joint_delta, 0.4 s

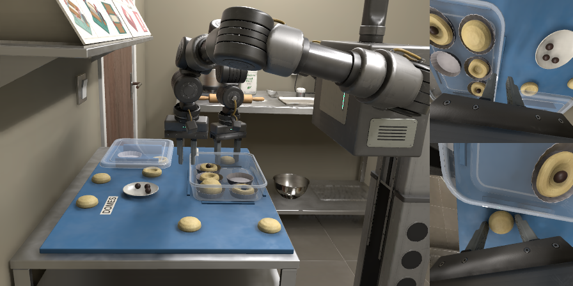R joints 105 18 -115 125 -66 1 -101, 412 -141 24, 0 0 -100, 91 41 0, 58. L joints 105 13 -107 92 -66 17 76, 541 57 88, -2 -17 -99, 100 -8 0, 22. Torso joints 740. Base. Camera 531 1061 430, -6 -96 -28, -100 5 4

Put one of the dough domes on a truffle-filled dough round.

R500500500499500500499485 L460557531432545472559500 B500500500
